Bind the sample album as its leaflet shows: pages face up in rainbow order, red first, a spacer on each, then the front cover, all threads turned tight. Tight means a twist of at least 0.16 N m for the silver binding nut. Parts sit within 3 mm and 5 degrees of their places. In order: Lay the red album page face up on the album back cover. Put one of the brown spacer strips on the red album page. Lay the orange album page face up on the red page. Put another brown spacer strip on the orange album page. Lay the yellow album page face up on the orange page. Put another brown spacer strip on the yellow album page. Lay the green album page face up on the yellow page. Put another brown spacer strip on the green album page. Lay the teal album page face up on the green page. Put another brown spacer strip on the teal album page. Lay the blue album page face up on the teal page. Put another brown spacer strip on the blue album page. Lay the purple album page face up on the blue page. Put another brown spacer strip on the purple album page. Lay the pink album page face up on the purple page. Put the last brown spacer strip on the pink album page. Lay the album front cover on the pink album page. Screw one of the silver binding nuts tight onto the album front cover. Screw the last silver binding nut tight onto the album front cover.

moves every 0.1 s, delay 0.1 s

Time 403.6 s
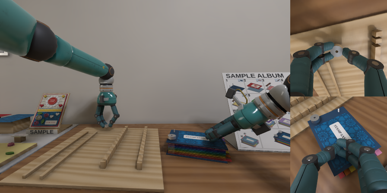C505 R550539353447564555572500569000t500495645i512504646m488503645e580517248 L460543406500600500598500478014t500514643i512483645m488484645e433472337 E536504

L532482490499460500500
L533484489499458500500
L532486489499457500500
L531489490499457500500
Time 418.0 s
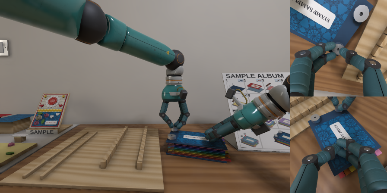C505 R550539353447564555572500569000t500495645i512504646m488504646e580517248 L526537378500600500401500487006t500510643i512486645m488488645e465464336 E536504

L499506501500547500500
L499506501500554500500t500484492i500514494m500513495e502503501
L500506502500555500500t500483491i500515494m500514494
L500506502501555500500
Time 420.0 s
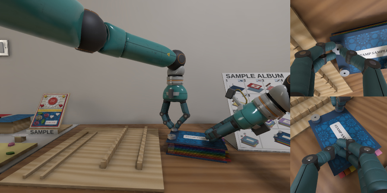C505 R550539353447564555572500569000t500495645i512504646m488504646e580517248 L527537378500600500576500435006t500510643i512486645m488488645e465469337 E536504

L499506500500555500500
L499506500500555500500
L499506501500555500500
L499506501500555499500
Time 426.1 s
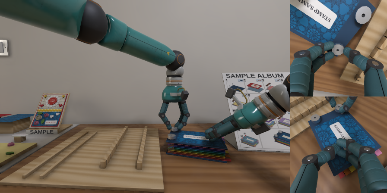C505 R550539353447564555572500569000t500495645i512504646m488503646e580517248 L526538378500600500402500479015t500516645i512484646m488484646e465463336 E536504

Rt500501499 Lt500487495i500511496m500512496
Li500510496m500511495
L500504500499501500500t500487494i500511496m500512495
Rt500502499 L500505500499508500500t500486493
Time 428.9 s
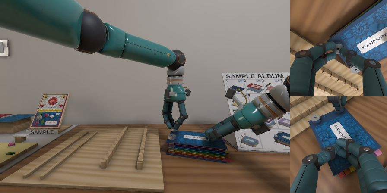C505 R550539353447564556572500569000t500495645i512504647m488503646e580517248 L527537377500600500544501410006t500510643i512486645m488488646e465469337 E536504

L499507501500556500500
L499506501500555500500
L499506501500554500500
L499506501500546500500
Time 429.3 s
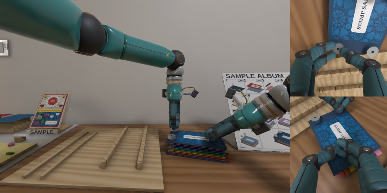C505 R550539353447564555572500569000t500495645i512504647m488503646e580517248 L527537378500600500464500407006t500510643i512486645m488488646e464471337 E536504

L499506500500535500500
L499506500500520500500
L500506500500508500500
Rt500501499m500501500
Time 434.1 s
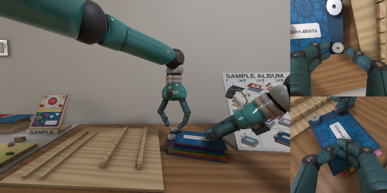C505 R550539353447564555572500569000t500495645i512504647m488503646e580517248 L526536378500600500406500534033t500525645i512476646m488475647e465464336 E536504

L500505499500466500500
L500505500500477500500
L500503500500488500500
Rm500500501 L500502500
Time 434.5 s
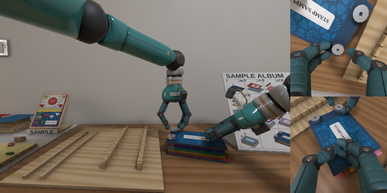C505 R550539353447564555572500569000t500495645i512504647m488503645e580517248 L526538378500600500402500482033t500525645i512476646m488475647e466464336 E536504

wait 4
L500501500
hold
hold
hold
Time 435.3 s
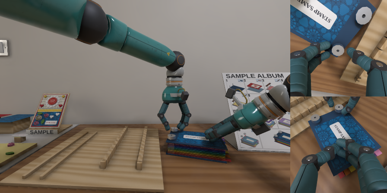C505 R550539353447564555572500569000t500495645i512504647m488503645e580517248 L526538377500600500402500479033t500525645i512476646m488475647e466464336 E536504

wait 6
Rm500501500
hold
hold
L500501501t500499500i500501500m500502500
Ri500498499m500500501 Lt500496500i500504500m500505500
L500500501t500496500m500505500
L500500501500501500500t500496500i500504500m500505500
L500502501500507500500t500496500i500504500m500505500
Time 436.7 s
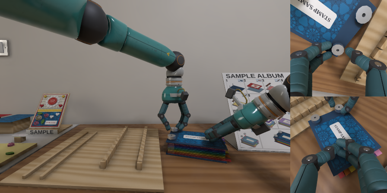C505 R550539353447564555572500569000t500495645i512503646m488503645e580517248 L526538378500600500402500479025t500522645i512479646m488480647e466464336 E536504

L500504500500517500500t500496500i500504500m500505500
L500503501500533500500t500496500i500504500m500505500
L500501501500547500500t500501500i500504500m500501500
L500501501500553500500t500495498i500504498m500504498
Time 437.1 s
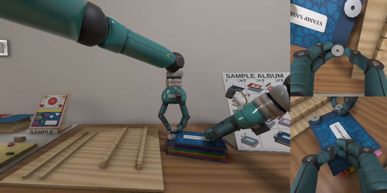C505 R550539353447564555572500569000t500495645i512503646m488503645e580517248 L526539378500600500401500516018t500518646i512481647m488484647e466465336 E536504

L500501501501554500500t500484493i500513495m500512495
L500500501501554500500t500475487i500519491m500520491
L500500501500555500500t500474486i500521491m500522490
L500500501500555500500i500521491e502501500
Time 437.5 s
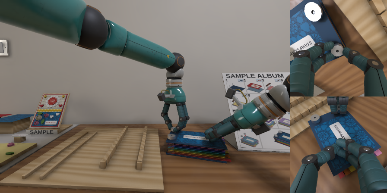C505 R550539353447564555572500569000t500495645i512503646m488503645e580517248 L526540378500600500444500583014t500516644i512484646m488486646e466467336 E536504

L500499501501554499500t500475487
L500499501501554499500
Rm500501500 L500499501501554500500
Rt500502499 L500499501501554500500
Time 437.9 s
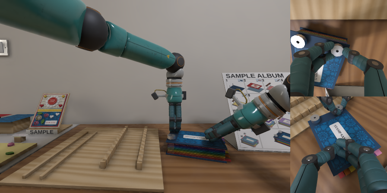C505 R550539353447564555572500569000t500495645i512503646m488503645e580517248 L527540378500600500523500597013t500515644i512484646m488486646e466468337 E536504

L500499501501554500500
L500499501501555500500
L500499501501555499500
L500499501501554499500
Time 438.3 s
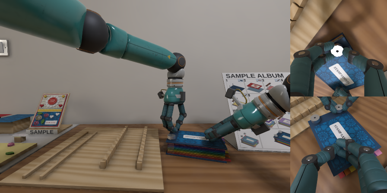C505 R550539353446564555572500570000t500495645i512503646m488503645e580517248 L527540378500600499591500541013t500515644i512484645m488486646e466470337 E536504

L499499501501554500500
L499499501501554500500
L499499501501555499500e498498501
L499499501501555499500
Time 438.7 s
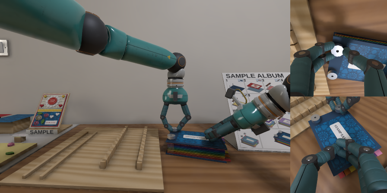C505 R550539353446564555572500570000t500495645i512503646m488503645e580517248 L527540377500600500592500460013t500516644i512484645m488486646e465470337 E536504

L499499501501554500500
L499499501500554500500
L499499501500554499500
L499499501500555499500
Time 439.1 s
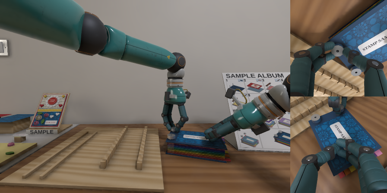C505 R550539353446564555572500570000t500495645i512503646m488503645e580517248 L527540377500600500543500410013t500516644i512484645m488486646e465470337 E536504

L499499501501554500500
L499499501501554500500
L499499501500553500500
Rt500503499 L499499501500546500500
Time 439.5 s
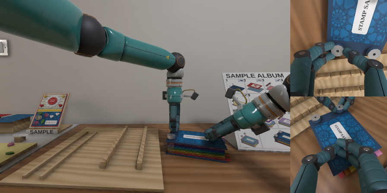C505 R550539353446564555572500570000t500495645i512503646m488503645e580517248 L527540377500600500464500407013t500516644i512484646m488486646e464471337 E536504

Rm500500501 L499499500500535500500
L500499500500519500500t500477489i500518493m500519492
Rt500502499 L500499500t500483492i500514495m500515494
L500499500500501500500
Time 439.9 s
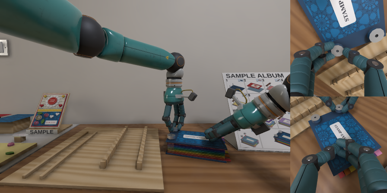C505 R550539353447564555572500570000t500495645i512504646m488503645e580517248 L526540378500600500428500430013t500516644i512484646m488486646e464472337 E536504

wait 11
Lt500488495i500510496m500511496
Lt500496499i500503499m500503499
Lt500501500i500499500m500499500
Lt500502500i500498500m500498500
Lt500503500i500497500m500497500
Lt500504500i500496500m500495500
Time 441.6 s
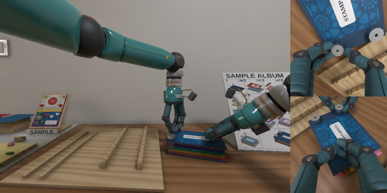C505 R550539353447564555572500569000t500495645i512504646m488503646e580517248 L526539378500600500428500430020t500519645i512481646m488483647e464472337 E536504

Lt500506500i500494500m500492500
Li500496500
Lm500496500
hold
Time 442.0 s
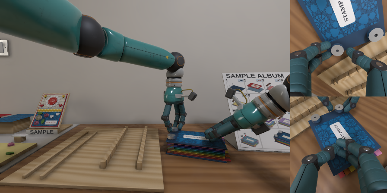C505 R550539353447564555572500569000t500495645i512504646m488503646e580517248 L526539378500600500428500430031t500525645i512476646m488476647e464472337 E536504

Lt500501501
hold
L500499500500498500500
L500496500499491500500
L501493500499482500500
L502494500500470500500e501491499
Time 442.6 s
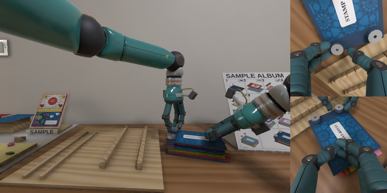C505 R550539353447564555572500569000t500495645i512504646m488503646e580517248 L526538377500600500435500424033t500526646i512476646m488475647e463472337 E536504

L501496500500460500500e500493500
L501498500500451500500e500497500
L501500500499445500500
L501500501499443500500
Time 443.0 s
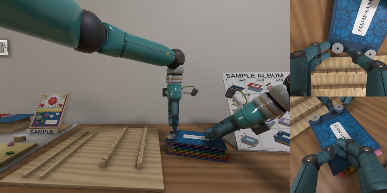C505 R550538353447564555572500569000t500495645i512504646m488503646e580517248 L527536377500600500494500400033t500526646i512476646m488475647e464469337 E536504

L501501501499443500500
L501500500500443501500
L501500500500443501500
L501500501500442500500
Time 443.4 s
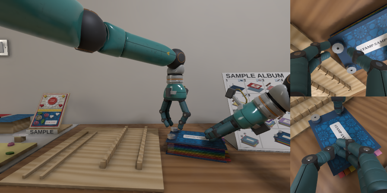C505 R550539353447564555572500569000t500495645i512504646m488503646e580517248 L527536377500600500572500431033t500526646i512476646m488475647e465469337 E536504

L501500502499442500500
L500500502499443500500
L500500501500443500500e501495500
L500500501500443500500
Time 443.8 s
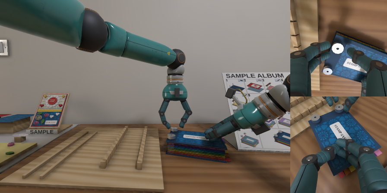C505 R550539353447564555572500569000t500495645i512504646m488503646e580517248 L527536378500600500598500521033t500526646i512476646m488475647e465468337 E536504

L500500501499443500500
L499501501499443500500
L500500501499442501500
L500500501499442501500
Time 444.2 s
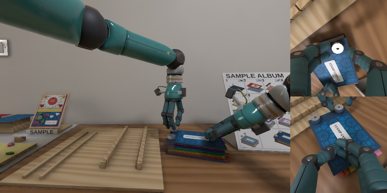C505 R550539353447564555572500569000t500495645i512504646m488503646e580517248 L527536378500600500556500583033t500526646i512476646m488475647e465467337 E536504

L499501500500443500500
L499500500500443500500e499494500
L499500500499443500500
L500500500499443500500
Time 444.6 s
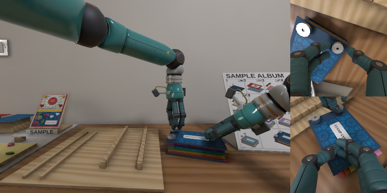C505 R550539353447564555572500569000t500495645i512504646m488503646e580517248 L527536378500600500473500596033t500526646i512476646m488475647e465466336 E536504

Rt500502499 L499501500499442500500
L500500499499443500500
L500500499499444501500
L500502500499449501500
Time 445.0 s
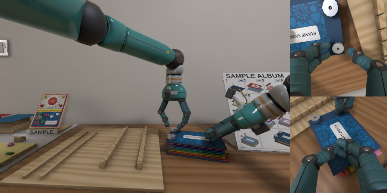C505 R550539353447564555572500569000t500495645i512504646m488503646e580517248 L526537378500600500409500542033t500526646i512476646m488475647e465464336 E536504

L500504500500456500500
L500505499500467500500
L500505500500479500500e501497499
L500504500500490500500
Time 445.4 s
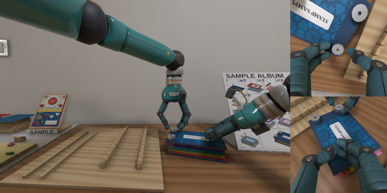C505 R550539353447564555572500569000t500495645i512504646m488503646e580517248 L526538378500600500401500485033t500526646i512476646m488475647e465464336 E536504

hold
hold
L500500501500500500500
hold
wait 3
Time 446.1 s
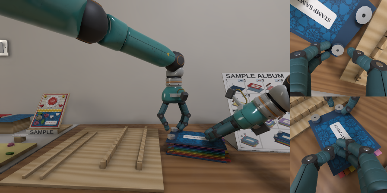C505 R550539353447564555572500569000t500495645i512503646m488503646e580517248 L526539378500600500402500479032t500526646i512476646m488475647e466463336 E536504

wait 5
Lt500498500m500501500
Lt500494500i500504500m500505500
hold
Lt500494500i500504500m500505500
Lt500494500i500504500m500505500
Lt500494500i500504500m500505500
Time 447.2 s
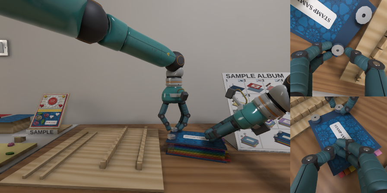C505 R550539353447564555572500569000t500495645i512504646m488503646e580517248 L526539378500600500402500479021t500519646i512480646m488481647e466463336 E536504

Lt500499499i500504500m500505500
Lt500498499i500501500m500501500
Lt500486494i500508497m500509496
Lt500475489i500516494m500517493
Lt500470484i500522491m500522490
